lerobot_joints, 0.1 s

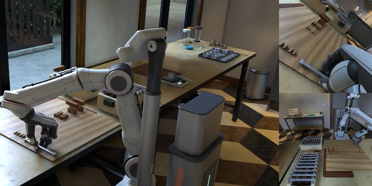R joints -31 9 104 -65 108 95, 498 119 31, 0 0 -100, -2 -100 0, 15, tips 21 49 177, 33 84 178, 9 85 178, -14 57 93, -31 56 85. Torso joints 237. Base. Camera -575 1061 867, 49 -79 -38, -83 -55 8
{"j1.pos": -31.0, "j2.pos": 9.5, "j3.pos": 103.9, "j4.pos": -64.9, "j5.pos": 107.7, "j6.pos": 94.7, "grip.pos": 11, "thumb_x.pos": 21.3, "thumb_y.pos": 48.5, "thumb_z.pos": 176.8, "index_x.pos": 33.3, "index_y.pos": 84.4, "index_z.pos": 178.1, "middle_x.pos": 9.1, "middle_y.pos": 84.8, "middle_z.pos": 177.5, "ring_x.pos": -13.7, "ring_y.pos": 56.9, "ring_z.pos": 93.4, "little_x.pos": -30.5, "little_y.pos": 55.7, "little_z.pos": 84.8, "t1.pos": 236.8, "forward.pos": 0.0, "left.pos": 0.0, "turn_left.pos": 0.0}

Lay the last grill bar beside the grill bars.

{"j1.pos": -31.0, "j2.pos": 9.6, "j3.pos": 103.9, "j4.pos": -65.0, "j5.pos": 107.8, "j6.pos": 94.8, "grip.pos": 0, "thumb_x.pos": 21.3, "thumb_y.pos": 53.5, "thumb_z.pos": 176.8, "index_x.pos": 33.3, "index_y.pos": 79.4, "index_z.pos": 178.1, "middle_x.pos": 9.1, "middle_y.pos": 80.8, "middle_z.pos": 177.5, "ring_x.pos": -13.8, "ring_y.pos": 56.8, "ring_z.pos": 93.0, "little_x.pos": -30.0, "little_y.pos": 55.7, "little_z.pos": 84.2, "t1.pos": 236.7, "forward.pos": 0.0, "left.pos": -0.2, "turn_left.pos": 0.0}
